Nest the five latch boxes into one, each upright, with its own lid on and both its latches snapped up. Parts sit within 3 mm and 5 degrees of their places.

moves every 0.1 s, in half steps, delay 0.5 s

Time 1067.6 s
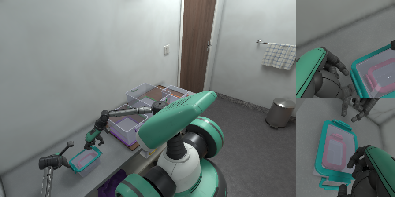C533 R408695413500600501414500450022t517521606i517573607m506544574r490540566l478539560e510647440 L381686382515597518577500436011t514472624i515436625m506456574r490460566l479461560e417663279

R500510500 L501516501
R500508500 L501516501
R503508500 L500514500
R503508500 L500510500
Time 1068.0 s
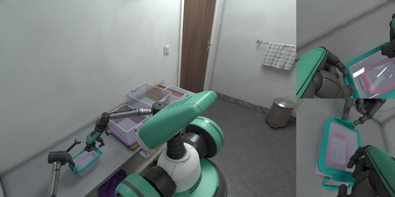C533 R407698413500600500414500450022t517521606i517573607m506544574r490540566l478539560e510649440 L384688385513598516577500436011t514472624i515436625m506456574r490460566l479461560e416665282

Ri500501502
hold
Lt501500500
hold
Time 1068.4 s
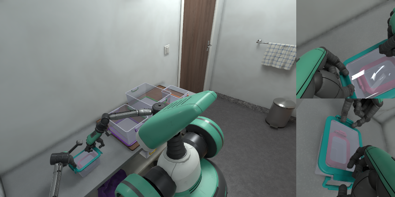C533 R407699413499600500414500450022t517521606i517572606m506544574r490540566l478539560e510650440 L385691386513598516577500436011t514472624i515436625m506456574r490460566l479461560e417666281

Rt500503500i500499502
Rt500505500i500496501
hold
Ri500496501 Lt501500501
Rt500502500i500496501
hold
Rt500502500i500497501
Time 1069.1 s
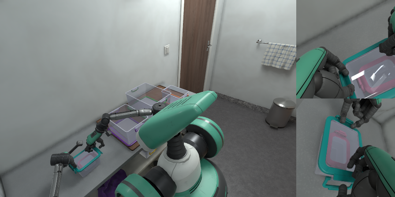C533 R407699413499600500414499450020t517523606i517572607m506544574r490540566l478539560e510650440 L385692386513598516577500436010t515471624i515436625m506456574r490460566l479461560e417666281

Rt501502500i500497502
Rt501501499i500499500
Rt501508497i501492498m500500498r500500498l501500498
Rt502515493i503486493m500500497r500500497 Lt499501500
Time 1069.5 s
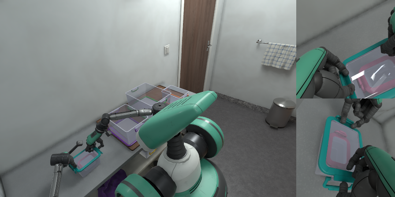C533 R407699413499600500414499450014t517527606i518567606m506543574r490540566l478539560e510650440 L385692386513598516577500436009t516470625i515436625m506456574r490460566l479461560e417666281

Rt502517493i503484493m500500497l501501497
Rt502517493i503482492m500500497r500500497
Rm500500497r500500497l501500497
Ri503482491m500500497l500500498 Lt499502500
Rt504516494m500500497r500500497l500500498
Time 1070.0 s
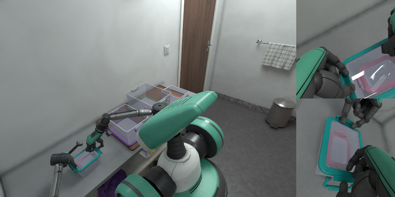C533 R407699413499600500414499450012t517528606i518565606m506544573r490540565l479539559e510650440 L385692386513598516577500436009t516470625i515436625m506456574r490460566l479461560e417666281

Ri504482490m500500497l500500498
hold
Rm500500497r500501498l500501498 L497502497t498503500
R500508500 L496502496
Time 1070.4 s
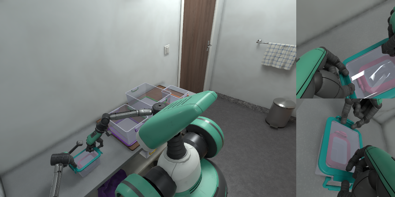C533 R408699413499600500414499449010t515530605i517565607m506544569r490540561l479540556e510650440 L385692386513598517577501436009t516470625i515436625m506456574r490460566l479461560e417666281

L493502493
Ri497483490m500501498r499501498l500501499 L492502491
L492502491
L492502491t498500500
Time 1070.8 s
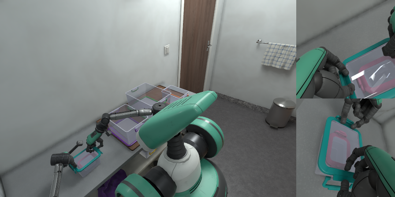C533 R407699413499600500414499449008t517530605i524564607m506544566r490540559l479540553e510650440 L385692386513598516577500436010t515471624i515436625m506456574r490460566l479461560e417666281

Rt506515494i500482489r500502499l500501499 L490502490t499496499i501504499
L487502490t499490497i501510497m500500497r500500497l500500498
L486502488t499484495i502515495l501500497
L486502486t499484495i502516495m500500497r500500497
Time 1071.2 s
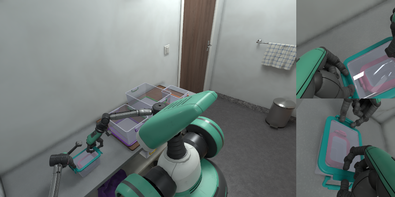C533 R408699413499600500414500449008t516531605i522564608m506544563r490541557l478541552e510650440 L384692384513598516577500436011t516472624i515436625m506456574r490460566l479461560e417666280

L488500487t499486496i502514495m500500497r500500497l501499497
Rt506513495i500483489 L494500494t498512504i498488504m500500502r500500502l500500502
Rt506510497i499485491m500500501 Lr500500502l500500502
Rt506507498i499488493r500500501l501499501 Lm500501503l500500502
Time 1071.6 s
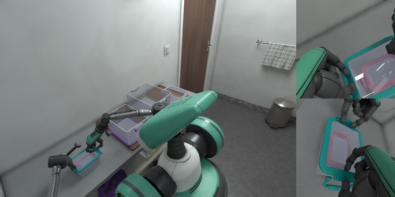C533 R407699412499600500414499449008t515531605i522565608m506545563r490543556l478542551e510650439 L383692383513598517577500436006t518468623i516438624m506456573r490460565l479461559e417665279

Rt505504500i501491495m500500502r500499502l501499502 Li499495501m500500502r500500502l500500502
Rt502501501i500495497m500499503r500499503l501499503 Li499497500
Rt501499501i500497498m500499504r500499504l501499503 Li499497500
Rr500500502
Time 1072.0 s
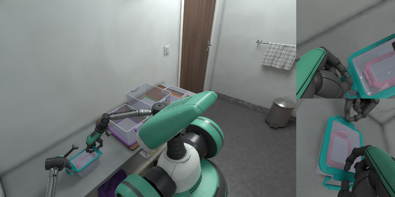C533 R407699412499600500414500449009t516531605i519565608m506545563r490543556l478542551e510650439 L381692381513598517577501436000t516462622i516444623m507457571r490460563l479461557e418664277

Ri500499500m500501499r500500499l500500499
Rt499500500i500500501m500501497 Li499497501
Rt499499500i500501501
Rt500498500i500502501r500500499
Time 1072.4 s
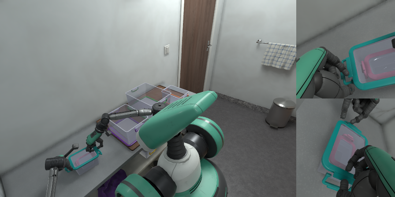C533 R407699413500600500414500449009t518530605i518565607m506544565r490542558l479541553e510650439 L381692381513598517577501436010t515471625i515436625m507457574r490460566l479461560e418664277

Rt500497501i500503501 Li500498501
Rt499493501i499507501m500500501r500500501l500500501
Rt499492501i498510501m500499505r500498503l500500502
Ri498511501m500499507r500497504l500500503
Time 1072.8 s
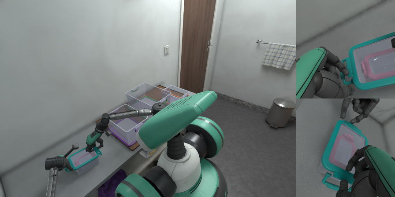C533 R407699413499600500414500449010t518530605i518565607m506545565r490542558l478541553e510650440 L381692381513598517577501436010t515471625i515435625m507456574r490460566l479461560e418664277

Ri498510502m500499507r500497504l500500503
Rm500500505r500500502l501498503
Ri499506503m500500503r500500502l501498503 Li499499500
Rm500500502r500500502l501499503
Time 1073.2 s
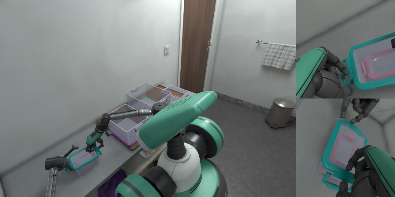C533 R408699413499600500414500450016t517525606i518567606m506545565r490542558l478541553e510650440 L381692381513598517577501436011t515471625i515435626m507456574r490460566l479461560e418664277

Ri499504503r500500502l500500502 Li499500499
Ri499503503 Li500500499
Rr500501501
R500506500i499502503r500501501 L499500499
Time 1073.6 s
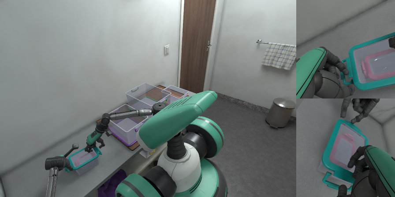C533 R408699413499600500414499450024t517520606i516575606m506543573r490539563l479539558e511650440 L381692381513598517577501436011t515471625i515434626m507456574r490460566l479461560e418664277

R500502500i499502503 L497498497i500501500
R500496500 L494494497
R500490500i499501503 L494488497
R500484500e499484499 L494484494
R500478500i500498499 L495484491
R501476499i501497498 L495484491
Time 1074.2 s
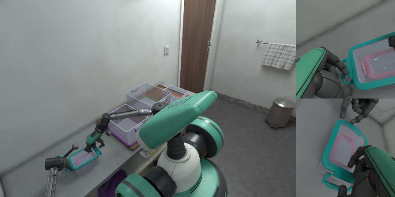C533 R407699413499600500414499450024t517520606i516575608m506543574r490540565l479539559e510650440 L381692381513598516577500436011t515471625i515434625m507456574r490460566l479461560e418664277

R501482499i501497497 L494488494
R500486500 L496490496
R501492501 L497494497
R500496500
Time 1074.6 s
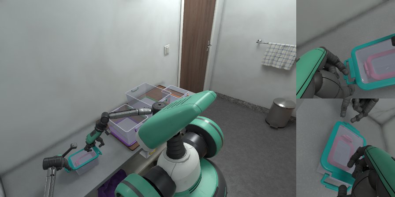C533 R407696413500600500414500450025t517520606i516576610m506543574r490540566l479539559e510647440 L380689380513598516577500436011t515471625i515435625m507456574r490460566l479461560e418663277

R500498500
hold
hold
Lt500501500i500498501
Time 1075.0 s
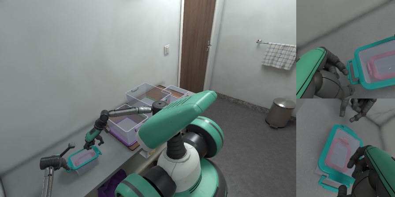C533 R407693413500600500414500450023t517520606i517573607m506543574r490540566l479539559e510646440 L379687379513598516577500436011t515471625i515435625m507456574r490460566l479461560e418662276

Lt500509502i499488503
Lt500524502i499476502
Lt500533500i499466498
Lt501530498i501471496
Lt500521496
hold
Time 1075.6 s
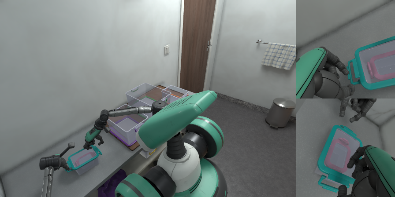C533 R407693413500600500414500450023t517520606i517573607m506543574r490540566l479539559e510646440 L379687379513598516577500436014t515473625i515431627m507456574r490460566l479461560e418662276

hold
hold
Ri500499500 L501500501500504500500t500495501i500506501
Rt500504499i501495499m500500499r500500499l500500499 L500500503499510501500t500489501i500511501
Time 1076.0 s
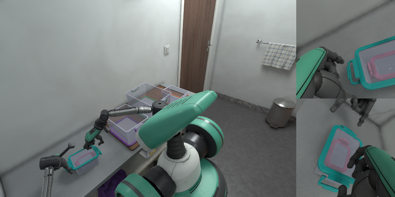C533 R407693413500600500414500450023t517520606i517573607m506543574r490540566l479539559e510646440 L379687379513598516577500436066t515508624i515396624m507456574r490460566l479461560e418662276

R501498501500502500500t499500500i500499500m500501500r500500501l501500500 L498500504500518503500t500487501i500512501
Rt500506499i500494499m500500498r500500499l500500499 L498500507500524506500t500488499i500508499
R500498500500504500500t500499501i499503501m500500501r500500501l500500501 L498502510500530506500t500489494i500508491
R500498500500504500500 L498504510500536506500t500488487i500511485
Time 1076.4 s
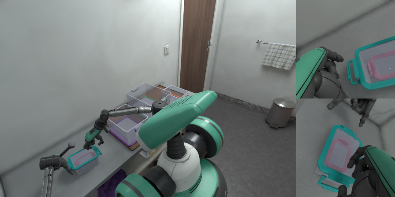C533 R407693413500600500414500450023t517520606i517573607m506543574r490540566l479539559e510646440 L379687379513598516576500435070t515512623i515397625m507456574r490460566l479461560e418662277

R501498501500506500500 L497504511500538506500t501489484i501511483
R501498501500506500500i500501500 L498502513500538506500t501491487i501510489
R500498500500506500500t500499500 L500502511498538507500t500497497i500500499
R500498500500506500500 L498502510498538507500t500494499i501504499m500500498r500499498l500500498
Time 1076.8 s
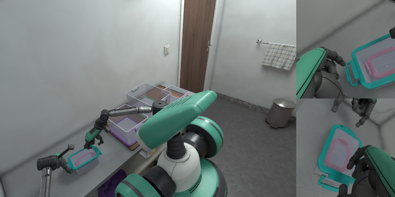C533 R408693413500600500413500451017t516524606i517569607m506544573r490540565l479539559e511646440 L378688380513598513564502423046t515495623i515412624m507456574r490460566l479461560e417663278

R501498501500508500500 L498504510500538506500t500498499m499500500r500499500l501500500
R501498501500508500500 L500504511500540506500i500502498l501500500
R500498503500506500500 L498504513500540508500i500502499m500500501r500500501l500500501
R501498501500506500500 L500504511498538507500t500498499i500504499
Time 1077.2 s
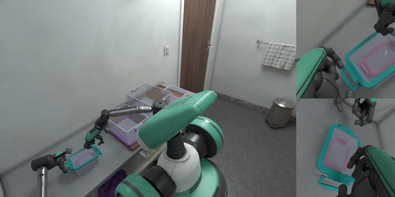C533 R408692413500600500411500455022t516521607i517573608m506543574r490540566l478539560e511645440 L378688382512599509540503408028t516483608i516424608m507456574r490460566l479461560e416665283

R501498501500508500500 L498502510498538507500t501491498i502510497m500500497r500500498l500500498e492496532
R500498500500508500500 L498502510500538506500t500499500i500501500m500500501r500501500l501500500
R499498501500506500500 L498502510500538506500t501500500i499497501m500500501l501500500
R500498500500506500500 L500504511498538507500t500503501r500500501l500500501
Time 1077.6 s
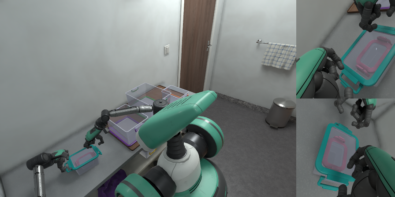C533 R408692414500600500409500460022t517521607i517573608m506543574r490540566l478539560e512644441 L378689385509599505512504401025t516481607i516426608m506456574r490459566l479461559e415667289

R501498501 L500504511498538507500
R501498501500504500500 L500504511500538506500i500499500
R501498501500504500500 L498502510500534506500
L498502507500528506500
